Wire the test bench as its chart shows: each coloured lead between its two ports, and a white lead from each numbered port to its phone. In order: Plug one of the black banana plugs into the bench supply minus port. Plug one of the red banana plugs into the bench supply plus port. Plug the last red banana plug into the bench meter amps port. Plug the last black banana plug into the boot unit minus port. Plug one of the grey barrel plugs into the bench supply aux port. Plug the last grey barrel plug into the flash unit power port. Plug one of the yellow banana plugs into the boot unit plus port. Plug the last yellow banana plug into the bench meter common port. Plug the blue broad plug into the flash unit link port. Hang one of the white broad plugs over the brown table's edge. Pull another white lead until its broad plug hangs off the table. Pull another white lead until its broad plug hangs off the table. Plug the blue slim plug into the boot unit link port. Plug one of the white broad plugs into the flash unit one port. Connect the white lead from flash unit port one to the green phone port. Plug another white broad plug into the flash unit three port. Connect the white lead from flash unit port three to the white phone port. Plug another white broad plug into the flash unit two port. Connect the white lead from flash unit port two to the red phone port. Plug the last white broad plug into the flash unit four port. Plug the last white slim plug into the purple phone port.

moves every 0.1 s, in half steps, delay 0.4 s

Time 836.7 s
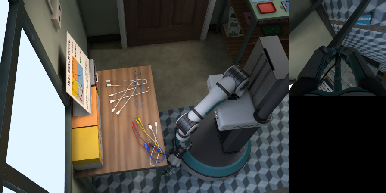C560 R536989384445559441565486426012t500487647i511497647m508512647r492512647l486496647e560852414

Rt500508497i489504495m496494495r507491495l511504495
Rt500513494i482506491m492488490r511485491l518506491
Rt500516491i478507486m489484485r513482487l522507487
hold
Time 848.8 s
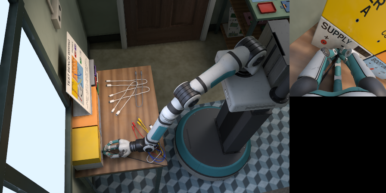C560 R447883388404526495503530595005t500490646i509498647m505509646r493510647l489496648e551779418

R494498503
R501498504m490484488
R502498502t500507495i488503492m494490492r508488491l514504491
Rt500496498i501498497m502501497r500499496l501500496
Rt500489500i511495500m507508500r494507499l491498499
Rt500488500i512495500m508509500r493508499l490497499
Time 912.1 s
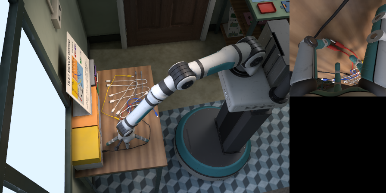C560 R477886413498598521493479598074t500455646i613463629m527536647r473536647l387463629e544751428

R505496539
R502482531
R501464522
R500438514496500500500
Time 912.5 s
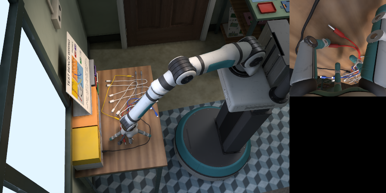C560 R481886420498598521493479598074t500455646i613463629m527536647r473536647l387463629e543746431

R501416510490500497500
R501408512480500498500
R500412514474500497500
R501432512476500497500
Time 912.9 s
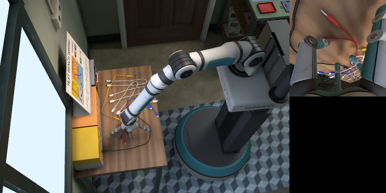C560 R481879425498598519493480598074t500455646i613463629m527536647r473536647l387463629e543738434

R501456508484500500500
R501480506
R500492502
hold
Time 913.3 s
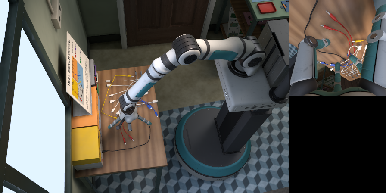C560 R480862427500600506492494600074t500455646i613463629m527536647r473536647l387463629e546725440

hold
R504498502
hold
R502498502498500500500
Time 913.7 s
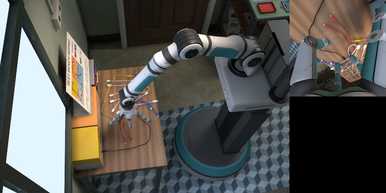C560 R480859427500600501492499600074t500455646i613463629m527536647r473536647l387463629e547720443

hold
hold
R500500498500492500500t500502500m498499499r501499499
R497502494500478500500t500505496m496496495r503496495
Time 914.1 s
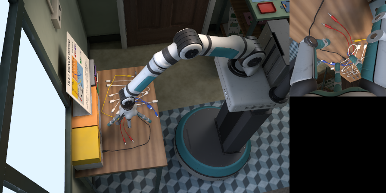C560 R480859427500600501492499600074t500455646i613463629m527536647r473536647l387463629e547720443

R494506487500458500500t500508492m495493491r505493491
R488510480500440500500t500510488m494492488r506492488
R485514474500424500500t500510489m494491490r507492490
R483516472500414500500t500510493m494491494r507492494
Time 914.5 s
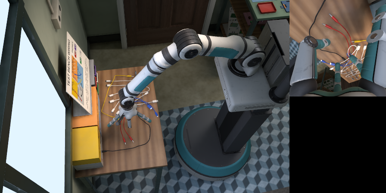C560 R480859427500600500488500599073t500456646i613463629m526536646r474536646l387463629e547720443

R481516471498410500500t500507498m494491498r506491498
R483516472498410500500m496495500r503495500
R484516470500412500500t500503500m497497500r503496500
R482516469500412500500t500502500m499500499r500500499
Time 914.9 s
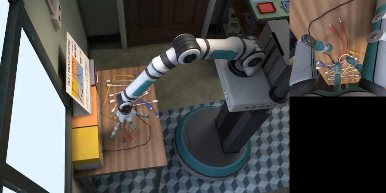C560 R476862421500600501435500576045t500470633i613463629m518524633r482525633l387463629e545726440

R485514474498420500500t500502497i499500501m497496497r504495497l502500502
R487512478498432502500t500502500i500499500m500499500r501499500l501500500
R492508485500450502500t500502499i499500500m499498500r501499500
R497504492500468500500t500506498i497501502m498497498r502497498l503501502
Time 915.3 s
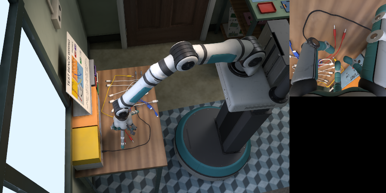C560 R472866414501600501402501519033t500475633i613463629m514519633r486519633l387463629e543734437

R498500498500486500500t500500501i501500499m500501501r499501501l498499498
Rt500500501i502500498r499501501l498499498
Ri502499498l498499498
Ri504499496l496499496
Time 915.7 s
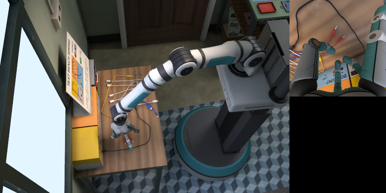C560 R470869410501600500402501479027t500478631i610464632m512517632r488517632l391465633e543739435

Ri503499498m501500500l496499496
Rl494498494
Ri504499496l494498494
hold
R502498500l496499496
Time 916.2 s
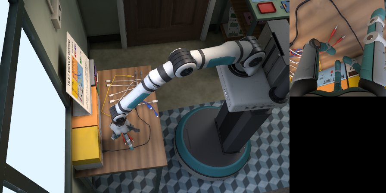C560 R470869410500600500402501478029t500478632i608465633m513518633r487518632l392465634e543739435

R502510498498506500500
R503524494498514502500l496499496
R501540490500524502500l496499496
R500550486500528500500
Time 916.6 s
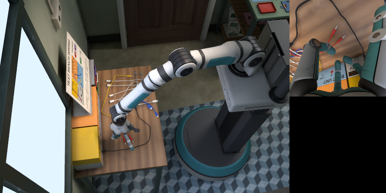C560 R470869410500600500402500478029t500478632i612464630m513518633r487518633l390464632e543739435

R501546488500524500500
R503530492500518502500
R502512498498510502500
hold
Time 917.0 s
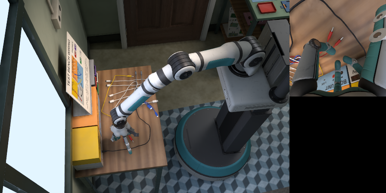C560 R470876408500600500400500491029t500478632i613464629m513518633r487518633l390464632e542744434

R500498502
hold
hold
hold
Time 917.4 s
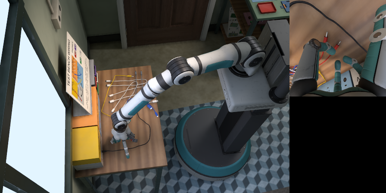C560 R470882406500600499400500503029t500478632i613464629m513518633r487518633l390464632e542751433

R504508502
R502520502502500500500
R502530502
R502532500
R502526502
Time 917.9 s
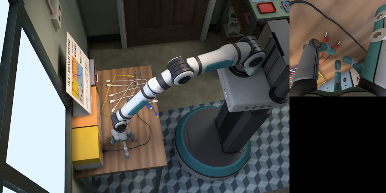C560 R470882406500600499400500502029t500478632i613464629m513518633r487518633l390464632e542751433

R502518502
R502514502
R502512500
hold
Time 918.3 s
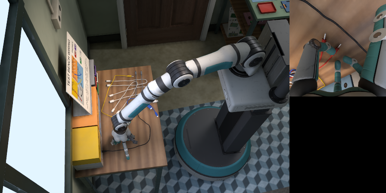C560 R470888406500600500400500502029t500478632i613464629m513518633r487518633l390464632e541757432

hold
hold
hold
Rt500501500m499499500r501499500l497499497
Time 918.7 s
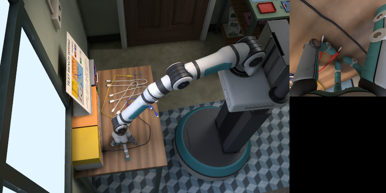C560 R470892406500600500400500502029t500478632i613464629m513518632r487518632l390464632e542762432

Rt500505500m497496500r503496500
hold
Rt500505500m497496500r503496500
Rt500504500m497496500r503496500
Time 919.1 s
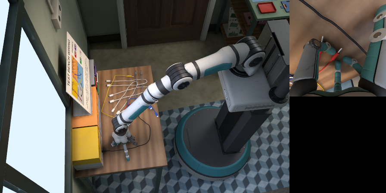C560 R470892406500600500400500502029t500478632i613464629m513518632r487518632l390464632e542762432

Rt500504500m497496500r503496500
Rt500505500m497496500r503496500
Rt500505500m497496500r503496500
Rt500499500m497496500r500500499
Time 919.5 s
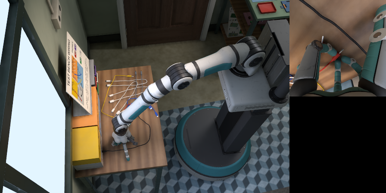C560 R470892406500600500400500502020t500482632i613464629m511514633r489514633l390464632e542762432

Rt500502498m499498498r501498498
Rt500507494i496501504m496495495r504494495l499500499
Rt500513490i494502505m494493491r507491492l502501502
Rt500513489i494502505m493491491r507490491l505502504
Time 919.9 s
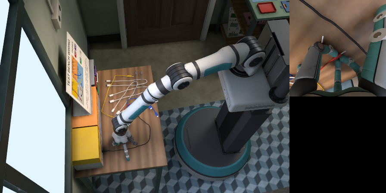C560 R470892406500600500400500502010t500487633i613464629m508510633r492511633l390464632e542762432

Rt500512491i494502505r506491492l506502505
R502498502i494502505r506490492l507502505
Ri494502505l506502505
Ri494502505l506502505
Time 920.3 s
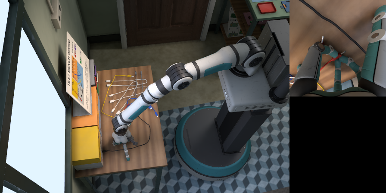C560 R470892406500600500400500502008t500488632i610464632m507509632r493510632l391465633e542762432

R502498502
R501488504i494502505l506502504
R501472506
R498444514
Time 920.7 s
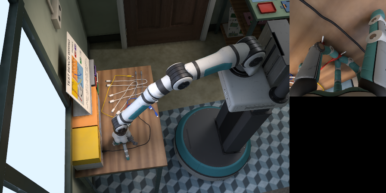C560 R470892406500600500400500502007t500489631i606466635m506509632r493510632l394466636e542762432

R497420524l505501503
R495404538l506502503
R496402552
R496406566l504501502
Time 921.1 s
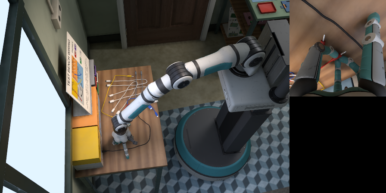C560 R469888407500600500400500502007t500489631i600467640m506509632r493510632l400468640e541755433

R497416576l505501502
R498422584
R497424586500500500500
R497424586500500502500
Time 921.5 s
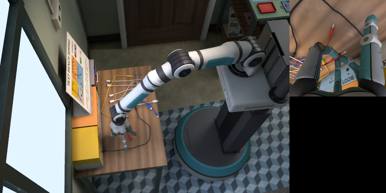C560 R468871414499600500400499502007t500489631i599468641m506509632r493510632l406469643e542740437

R499424587501500504500
R502422583501500504500
R503422577500500504500
R502430565500502504500
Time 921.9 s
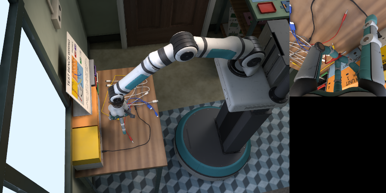C560 R467853431499600500400499502007t500489631i599468641m506509632r493510632l410470644e544725447

R504438551
R505440543502500502500
R507440539501500504500
R507438537501500504500
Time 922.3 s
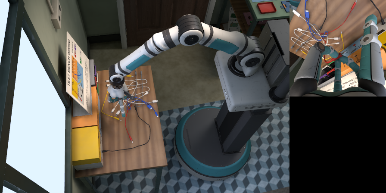C560 R466837449496600499400496502007t500489631i599468641m506509632r493510632l410470645e550711456

R510438533501500504500
R510436533
R510436531501500504500
R508438531
